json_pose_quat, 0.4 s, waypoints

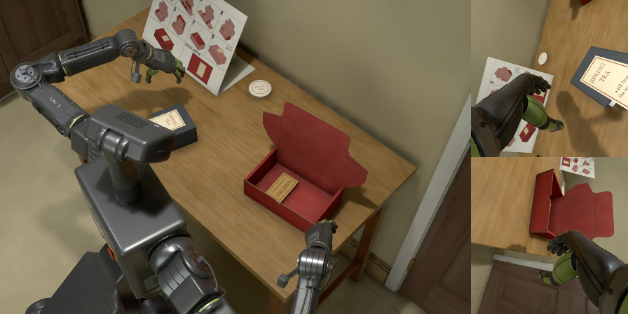R 435 -267 110, 60 -14 -79, 24 97 1, 50, tips 15 14 124, 21 79 125, 4 79 125, -12 80 122, -27 82 109. L 332 483 150, 3 28 -96, -91 40 9, 81, tips 15 1 125, 21 -94 126, 4 -94 125, -13 -95 122, -28 -95 107. Base. Camera -154 -780 1497, 31 52 -80, 85 -52 -1
{"right": {"position": [0.435, -0.267, 0.110], "rotation": [0.323, 0.113, 0.939, -0.035], "gripper": 0.050, "thumb": [0.015, 0.014, 0.124], "index": [0.021, 0.079, 0.125], "middle": [0.004, 0.079, 0.125], "ring": [-0.012, 0.080, 0.122], "little": [-0.027, 0.082, 0.109]}, "left": {"position": [0.332, 0.483, 0.150], "rotation": [0.089, -0.537, 0.831, 0.114], "gripper": 0.081, "thumb": [0.015, 0.001, 0.125], "index": [0.021, -0.094, 0.126], "middle": [0.004, -0.094, 0.125], "ring": [-0.013, -0.095, 0.122], "little": [-0.028, -0.095, 0.107]}, "base": [0.000, 0.000, 0.000]}

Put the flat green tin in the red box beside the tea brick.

{"right": {"rotation": [0.322, 0.114, 0.939, -0.034], "gripper": 0.049, "thumb": [0.016, 0.014, 0.124], "index": [0.021, 0.078, 0.125], "middle": [0.004, 0.078, 0.125], "ring": [-0.012, 0.080, 0.121]}, "left": {"position": [0.327, 0.625, 0.122], "rotation": [0.115, -0.625, 0.759, 0.144], "thumb": [0.015, 0.002, 0.125], "index": [0.020, -0.095, 0.125], "middle": [0.004, -0.095, 0.125], "ring": [-0.012, -0.096, 0.122]}}
